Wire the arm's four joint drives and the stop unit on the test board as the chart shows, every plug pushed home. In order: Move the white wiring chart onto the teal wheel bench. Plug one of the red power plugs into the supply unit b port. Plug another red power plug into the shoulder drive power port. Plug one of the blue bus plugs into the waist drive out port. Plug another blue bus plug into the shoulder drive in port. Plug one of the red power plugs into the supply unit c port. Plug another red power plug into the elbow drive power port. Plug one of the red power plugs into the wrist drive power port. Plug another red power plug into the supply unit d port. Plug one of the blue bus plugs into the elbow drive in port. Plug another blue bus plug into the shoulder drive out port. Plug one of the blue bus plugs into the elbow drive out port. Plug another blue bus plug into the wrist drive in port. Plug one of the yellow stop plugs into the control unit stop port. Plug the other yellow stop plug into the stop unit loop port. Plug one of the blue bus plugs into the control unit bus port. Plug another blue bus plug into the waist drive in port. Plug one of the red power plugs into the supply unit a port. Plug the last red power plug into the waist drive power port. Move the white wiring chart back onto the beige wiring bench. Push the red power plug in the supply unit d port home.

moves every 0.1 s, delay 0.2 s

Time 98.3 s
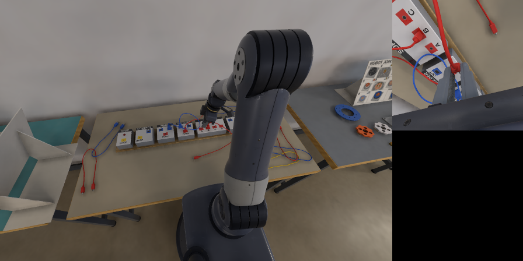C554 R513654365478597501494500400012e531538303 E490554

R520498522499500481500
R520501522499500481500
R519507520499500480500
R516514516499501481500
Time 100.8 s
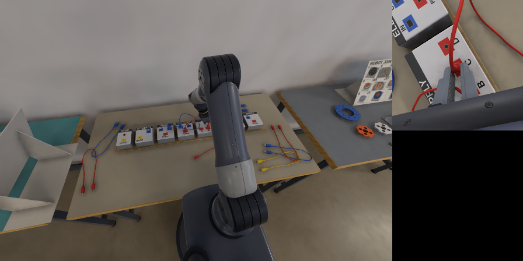C555 R530678383545589496491500400012e517562332 E490554

hold
hold
R501506499
R501509499
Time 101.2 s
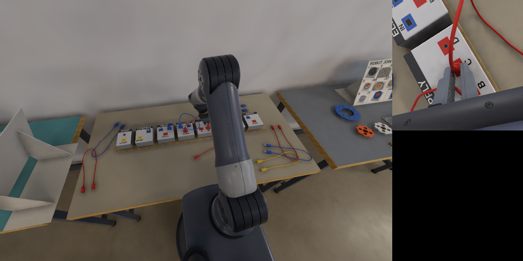C555 R530679383545589496491500400012e516562332 E490554

R501511499
R501511499
hold
hold
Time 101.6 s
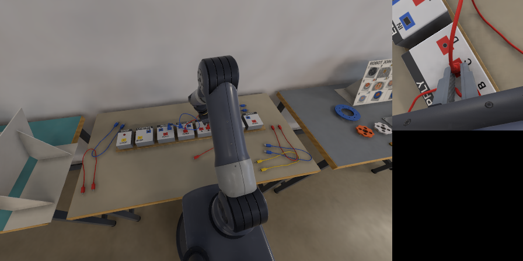C554 R530681383546589496491500400012e516563333 E490554

R501506499
R501503499
R501500499
R501498499
hold
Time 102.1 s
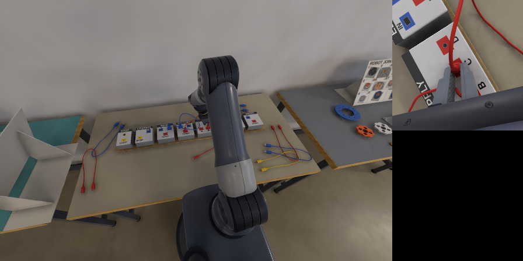C555 R530680383545589496491500400012e516563333 E490554

hold
R501497499500500500514
R501497499500500500511
R500498499
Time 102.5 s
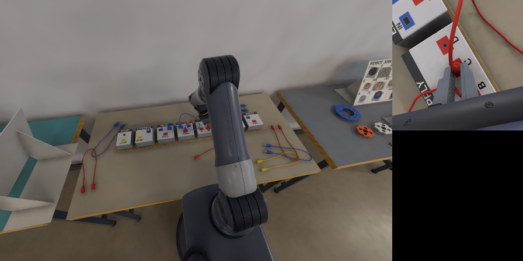C555 R530680383545589496491500400012e517563333 E490554

R500500499
R498494499
R495484499
R491474498501499501500
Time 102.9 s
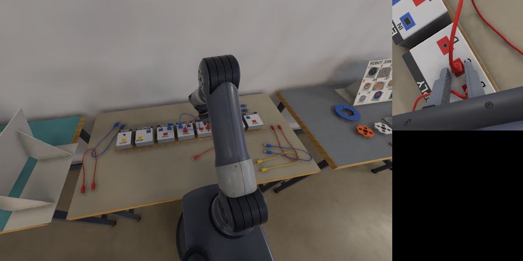C555 R530680383545589496491500400023e517562332 E490554

R488466495501498505500
R488468490500496510500
R493479486500495514500
R496489483500494517500
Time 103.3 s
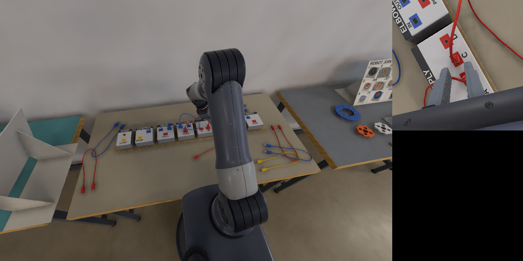C555 R525668382540592498494501400023e517556326 E490554

R497494481500494518500
R498496479500494518500
R498498479499493518500
R498500479498493518500
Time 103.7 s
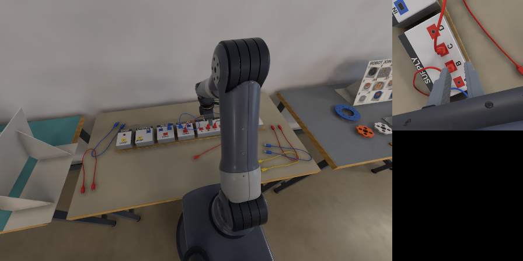C555 R523663374516599501503500400023e523546316 E490554

R498501479498494518500
R498502478498494518500
R498504479497493518500
R498507479496493518500
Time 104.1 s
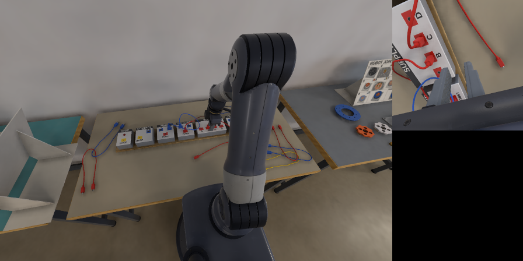C555 R522663365489599499513501401023e530542310 E490554

R498509480496493518500
R498510482496493518500
R499512484496493517500
R499515485495493517500
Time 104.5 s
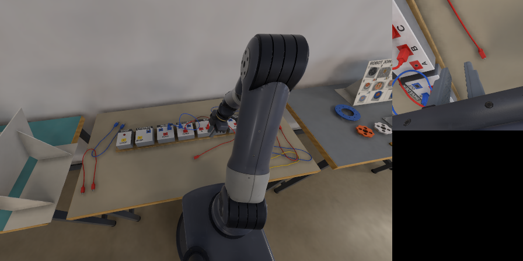C555 R521667357464593492523500403023e537543312 E490554

R498517486494493517500
R497517489494494517500
R497518490494494517500
R497518490493493517500
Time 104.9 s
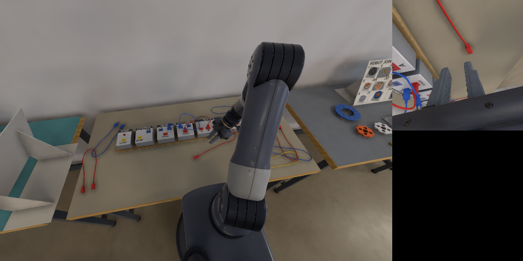C555 R520674350443580480533500405023e544550322 E490554

R495518490493493516500
R493516491494494514500
R492514492495496511500
R492512493496497507500
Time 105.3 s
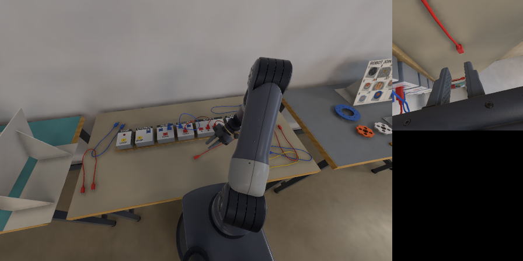C555 R518682346428561467542500409023e551565335 E490554

R491510493
R493506495
R497503497
hold
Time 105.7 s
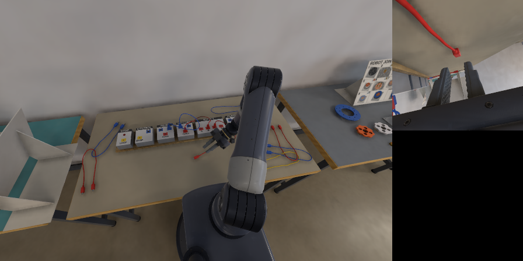C555 R514687344424553461545500411023e552575341 E490554

hold
hold
R488503494500501500505
R477507488
R475511487
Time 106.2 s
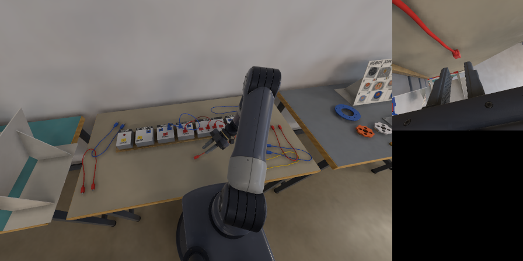C555 R514687343425553461545500411023e552575342 E490554

R480512490
R486512492
R492510495
R496507497
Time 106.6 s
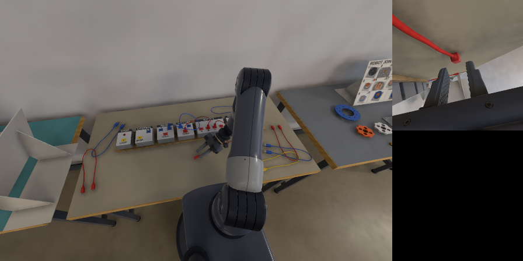C555 R504692339424553462545500411028e546578344 E490554

R499504499
hold
hold
hold
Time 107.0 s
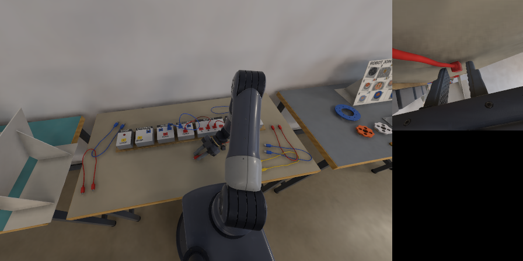C555 R502695338424553462545500411028e544581346 E490554

R500500499501500500472
hold
R500499499500500500500
hold
hold
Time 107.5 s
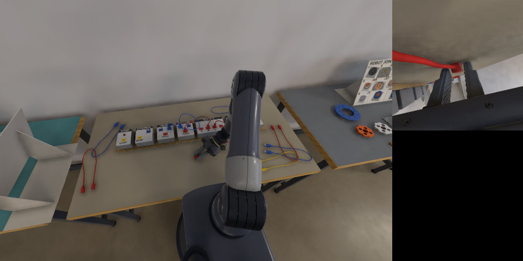C555 R502695338424553462545500411017e544581346 E490554

R501500500
R501494500
R502482500
R504471502502501496500
R507463505505502489500
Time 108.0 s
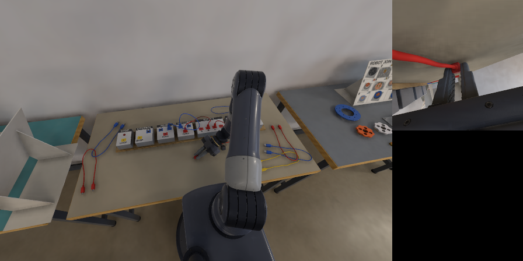C555 R502694338424553462545500411012e544580345 E490554

R509460507508503484500
R512460509508503483500
R515462511507503483500
R518463514507503483500
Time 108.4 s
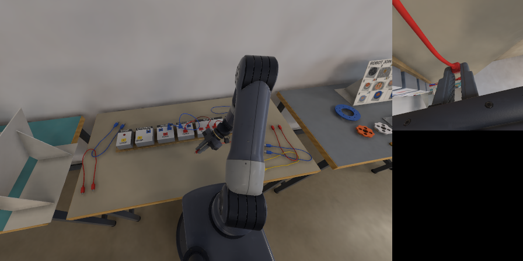C555 R505679340432566469542500409012e541560333 E490554

R520467517507503483500
R524469520508503482500
R527474522507503482500
R529479523506504482500
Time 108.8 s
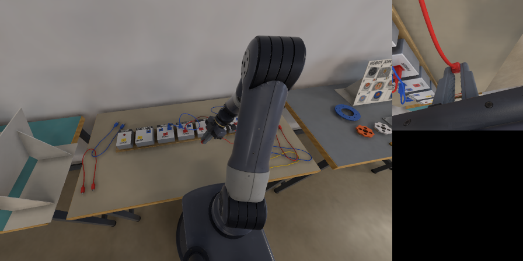C555 R512664347450584480537500407012e538543313 E490554

R531484526507504482500
R533487527507503482500
R533491526506503482500
R533494527506503481500
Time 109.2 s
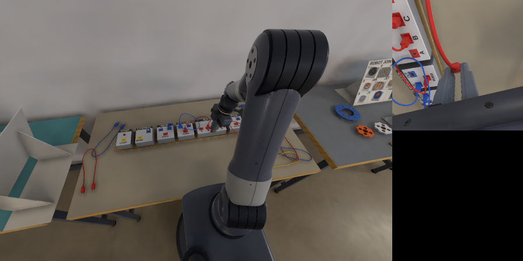C555 R525654357474596492532500405012e536538302 E490554

R534497528505503481500
R534499528505503481500
R534500527505503481500
R534501527505503481500
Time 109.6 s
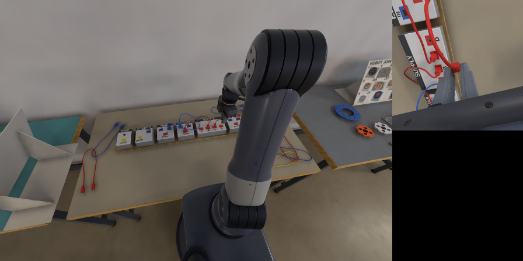C554 R540651369501600500527500404012e536538304 E490554

R533506527505503481500
R532512525504503481500
R527521521504503482500
R520532515504503483500
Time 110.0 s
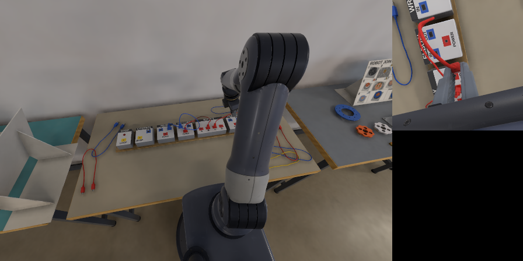C555 R554651381529595507522500402012e535542311 E490554

R512538509503502487500
R506539503
R502531500
R501522498
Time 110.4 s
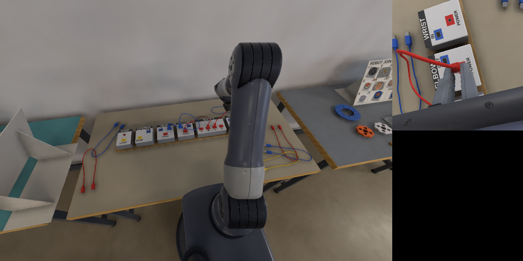C555 R564663389551585510518500402012e533552325 E490554

R501512498
R500505499
R500501499
hold
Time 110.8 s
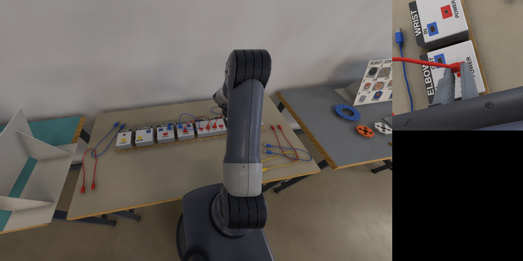C555 R564673389552585510518500402012e533558330 E490554

hold
R501504498
R501509498
R501509498
R500505499
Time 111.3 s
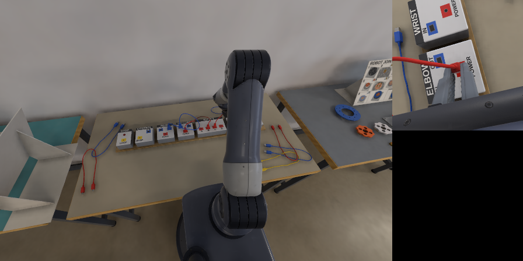C555 R564675389552585510518500402012e533558331 E490554

R500503499
R500503499
R500505499
R500506499
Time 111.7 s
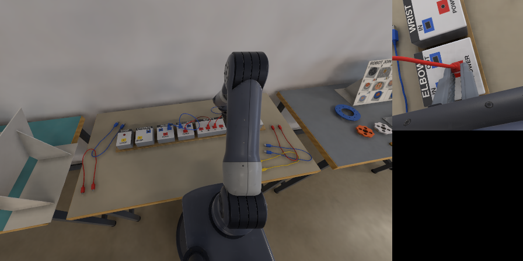C555 R564678388552585510518500402012e533560332 E490554

hold
hold
R500505499
R500508499
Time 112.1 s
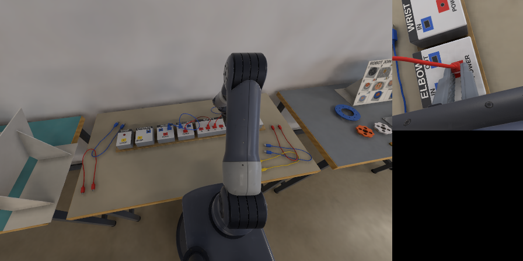C555 R564679389552585510518501402012e533561333 E490554

R500510499
R500510499
R500509499
R500508499
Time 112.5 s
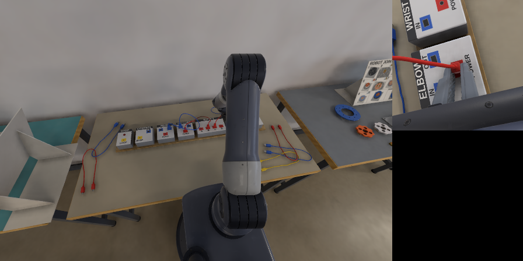C554 R564680389553584510518501402012e533562334 E490554

R500505499
R500502499
R500500499
R500498499
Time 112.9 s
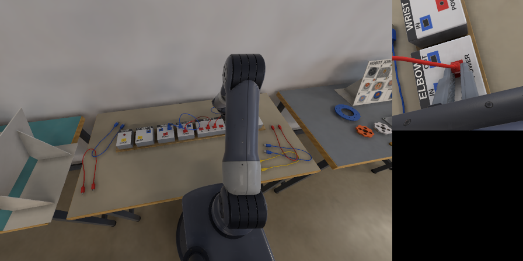C554 R564680389553584510518500402012e533562335 E490554

R500497499
hold
hold
R500497499500500500514
